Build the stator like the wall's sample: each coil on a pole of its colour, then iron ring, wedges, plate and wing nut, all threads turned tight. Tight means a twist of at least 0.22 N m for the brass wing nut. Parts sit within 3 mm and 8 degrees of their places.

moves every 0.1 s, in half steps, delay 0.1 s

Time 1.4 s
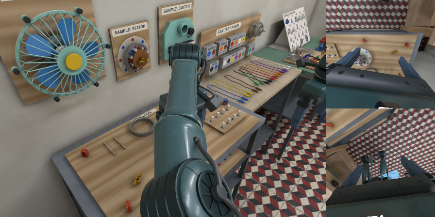C536 R603598371501600500588499548110e676556361 L510598359499600501412500452110e504557286

hold
B504499502
B513496507
B526493515
B538489522
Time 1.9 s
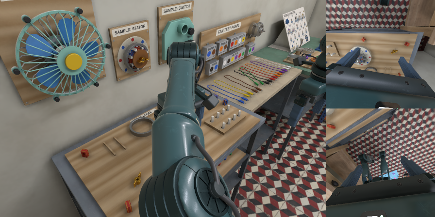C536 R600598376501600500587499550110e672556368 L507598362499600501413500450110e503557289

B547487527
B554485530
B558484532
B559484533
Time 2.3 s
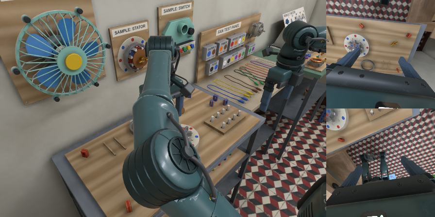C536 R584598398501600500582499558110e657556397 L492598376499600501418500442110e495557302

B557485532
B552486529
B543488525
B533491519
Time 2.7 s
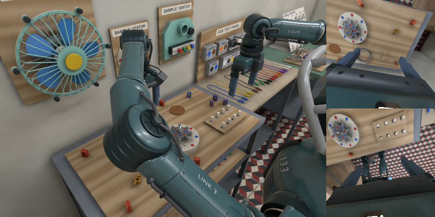C536 R564598420501600500576499565110e639556424 L475599389499600500424500434110e486558315

B521494512
B509498505
hold
hold
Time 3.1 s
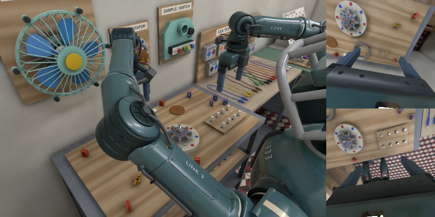C536 R561598423501600500575499567110e634556430 L472598391499600500425500433110e484558318

hold
hold
hold
hold
R501506507500510500460 L500504490
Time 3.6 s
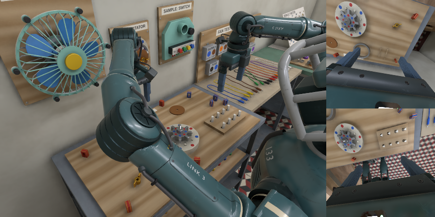C536 R561598423501600500575499566110e634556430 L473598391499600500425500433110e484557318

R501516517500522500460 L498510478500498500500
R502528532500540500460 L496520457500496500500
R504540546500558500460 L492530437500494500500
R504552559502574499460e507508505 L490536418500494500500
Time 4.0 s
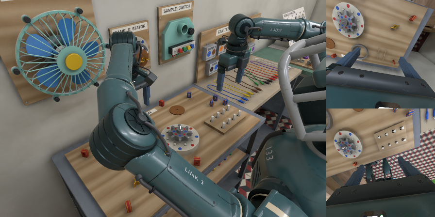C536 R562603428501600500588499547086e635558431 L472602384499600500427499432110e480558308

R504560569502588499460e504508505 L490542405499492498500
R504562572500592500460e501522517 L491546399499492498500
R502564573500594500500e499538527 L492546398499492498500
R504566574502594499500e498544530 L491546399499492498500e479556401
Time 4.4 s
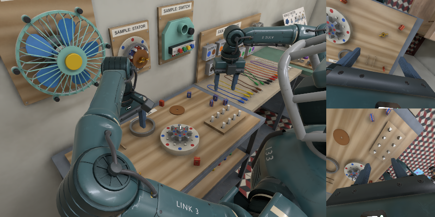C536 R562618445502600499596498474045e635563435 L470613360499600501431500427110e475564285

R505564573503594500500e497546528 L489544401497492500500e483566406
R504564572503594500500e496542524 L492538414498494501500e496558419
R504564572501594502500e492542522 L495532430500496500500e503548433
R504562572501590502500e489538519 L494522451499496498500
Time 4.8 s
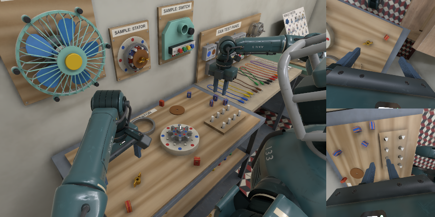C536 R563631459502600500562498422032e634573441 L468621342499600501435500424110e473578267

R504558566500584500500e487532516 L496514470
R503548552502568499500e489534514
R502538537503550500500e492530512 L500500497
R502530522501528502500
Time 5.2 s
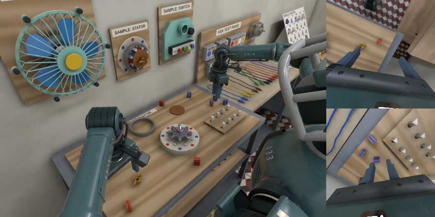C536 R564642472502600499509499400032e631580444 L467624337499600500436500423110e474580263

R501524507500510500500
R500514500 L500500500
hold
R500500500
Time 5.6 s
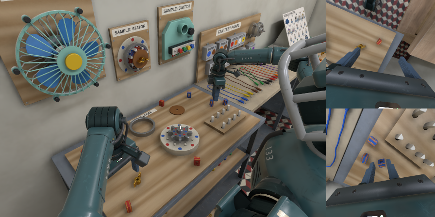C536 R564647474502600499500499400032e631582444 L467623337499600500436500423110e474580263

hold
hold
R500506500
R502516499501500502500
R502530499
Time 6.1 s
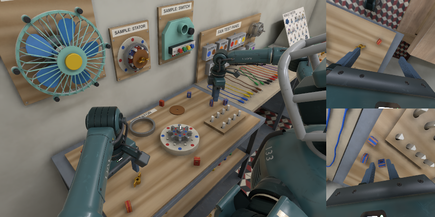C536 R564648474502600500501500400032e631582444 L467623337500600500436500423110e474580263

R502536499
R500530497
R502520499
R500510500
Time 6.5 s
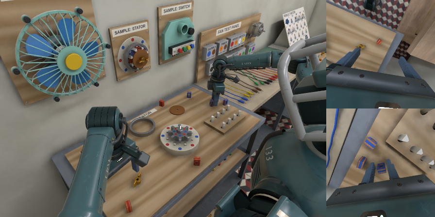C536 R565655474502600500501500400032e631585445 L468623337500600500436500423110e474580263

hold
hold
R500500500498500501468
hold
hold
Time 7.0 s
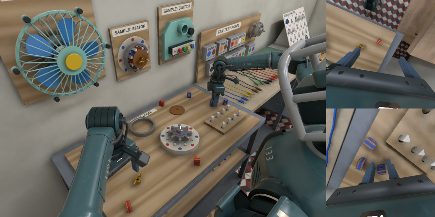C536 R565655474501600499500499400027e631585445 L467623337500600500436500423110e474580263

hold
hold
hold
R500490500
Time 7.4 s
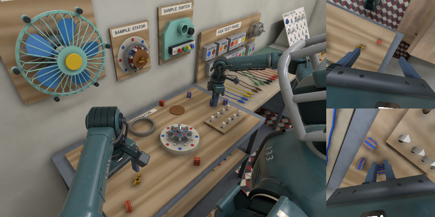C536 R565655474501600499501499400021e631585445 L467623337499600500436500423110e474580263

R500478500
R496464498500496500500
R491458492500492500500
R476468480502480499500
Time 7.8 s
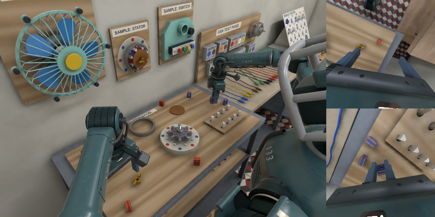C536 R564648473501600499503499400021e631583445 L468623337499600500436500423110e474580263

R461480465500466500500
R444488450500452500500e461484496
R431490437500440500500
R425488432500432500500
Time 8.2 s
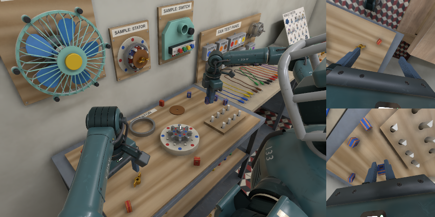C536 R552645463501600500538500407021e623580444 L468623337499600500436500423110e474580263

R422488429497428500500
R421488428498428501500
R421488428498430501500
R422488429500430500500
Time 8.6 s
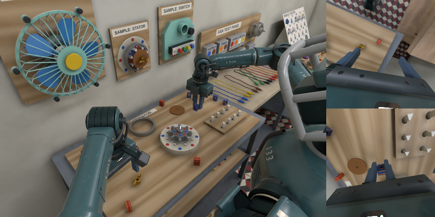C536 R535642447502600500581498441021e608580442 L468623337499600500436500423110e474580263

R426488431500432500500e429496475
R432490439498440501500e436498475
R444494450498450501500e448502478
R462506466498464501500
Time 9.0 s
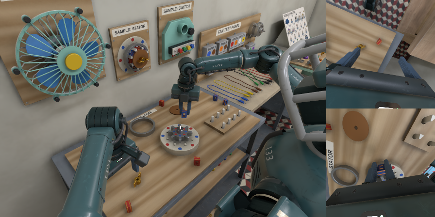C536 R520640434502600499599498484021e593580436 L467623337499600500436500423110e474580263

R478516479500478500500
R490522490
R497522497501498502500
R501514502
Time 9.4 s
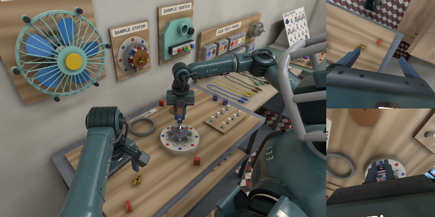C536 R517644431502600500600498494021e590582435 L467623337500600500436500423110e474580263

hold
R500500500
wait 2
R499502496
R499504493
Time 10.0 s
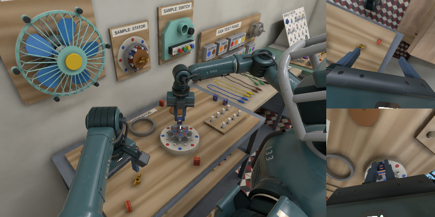C536 R517645431501600500600499494021e590582435 L468623337500600500436500423110e474580263

R500508490
R500510490
R501510494
R499510498
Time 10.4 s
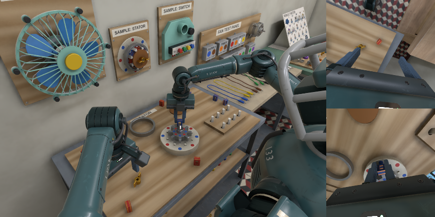C536 R517647429501600500600499494021e590583435 L467623337500600500436500423110e474580263

R500506500
hold
hold
hold
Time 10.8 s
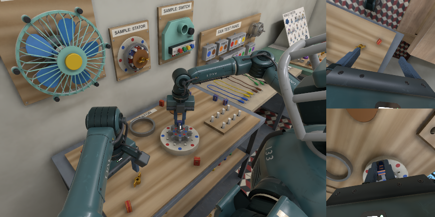C536 R517648429501600500600499494021e590583436 L467623337499600500436500423110e474580263

hold
hold
R500502500
R500504500
R500500500
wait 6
R500500497
R501500494500498500500
R499500493
R498500491
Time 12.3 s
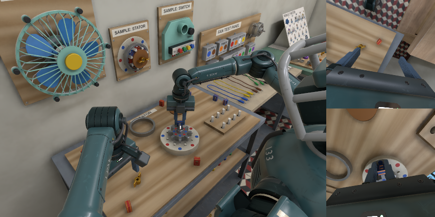C536 R517648428501600500600499495021e589583435 L468623337499600500436500423110e474580263

R500500490
R500500490
R501500492
R500500490
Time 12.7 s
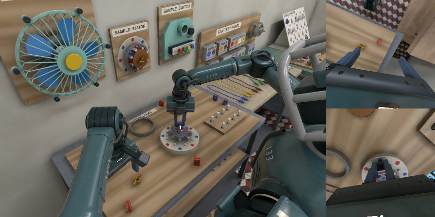C536 R516648426501600500600499495021e589583435 L467623337500600500436500423110e474580263

R500500490
R500500490
R501500492
R501500492
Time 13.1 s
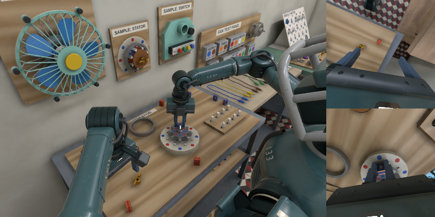C536 R516648424501600500600499495021e589583435 L467623337500600500436500423110e474580263

hold
R500500497
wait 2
R500500497499500498510
R500500497499500498503
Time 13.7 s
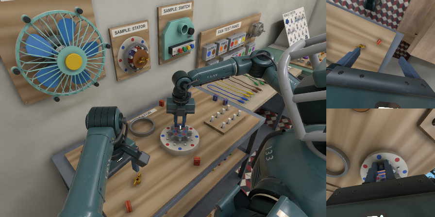C536 R516648424501600500600499494022e588583435 L467623337500600500436500423110e474580263

hold
hold
hold
hold
R500490500
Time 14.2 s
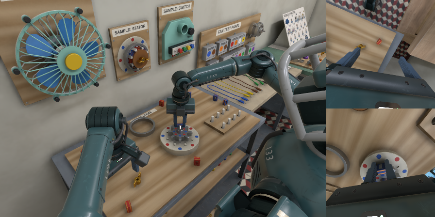C536 R516648423502600500600498495024e588583435 L467623337499600500436500423110e474580263

R500478500
R500466503498502501500
R498462507497508503500
R496474514493520501500
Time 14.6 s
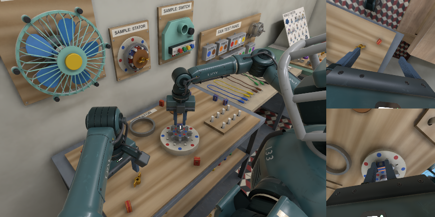C536 R516642424501600499600499493024e589580434 L467623337500600500436500423110e474580263

R495490522488534502500
R492504535483550504500
R488508546479564506500
R483510552477574513500
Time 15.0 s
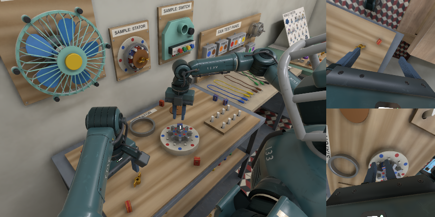C536 R515640430497599489593499463024e591583437 L468623337499600500436500423110e474580263

R480510558478580518500e535514521
R479510563481582521500
R479508566483582524500
R480508568487582526500
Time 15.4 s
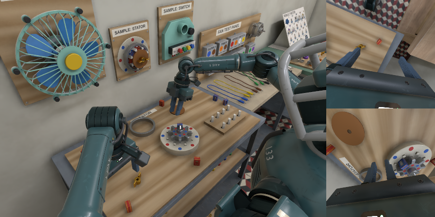C536 R510643443474595483554500416024e600587441 L467623337499600500436500423110e474580263

R480508568491582528500
R481506569495582529500
R483506571501580530500e523476500
R484506567504574527500e505464491
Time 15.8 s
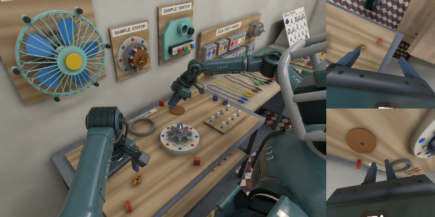C536 R506645458449586503494501400024e607585443 L468623337500600500436500423110e474580263

R488504558506564523500e491472489
R491504546507550518500e487490493
R491506533504536512500
R492512522502520506500
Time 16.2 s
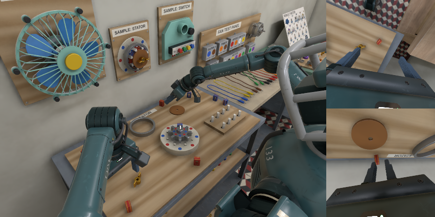C536 R504646470443576532452501412024e605582441 L468624337500600500436500423110e474580263

R490514513501508502500
R494510505
hold
hold
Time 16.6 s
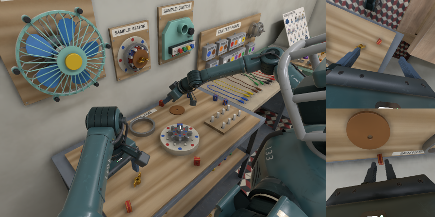C536 R502648473444575536447501415024e602583441 L468623337499600500436500423110e474580263

hold
hold
R495504504
R489512509498502501500
R482522512
